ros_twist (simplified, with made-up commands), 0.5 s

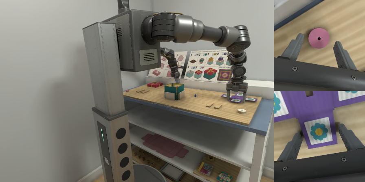R 643 -372 32, 12 1 -99, 12 -99 0, 78. L 700 141 71, 20 -14 -97, -57 -82 0, 64. Base. Camera -465 -725 416, 59 76 -27, 78 -62 -8

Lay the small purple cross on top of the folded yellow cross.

right_twist: {linear: {x: 0.000, y: 0.000, z: 0.001}, angular: {x: 0.00, y: 0.00, z: 0.00}}
right_gripper: {position: 0.056}
left_twist: {linear: {x: 0.000, y: 0.000, z: 0.000}, angular: {x: 0.00, y: 0.00, z: 0.00}}
left_gripper: {position: 0.064}
cmd_vel: {linear: {x: 0.000, y: 0.000}, angular: {z: 0.000}}
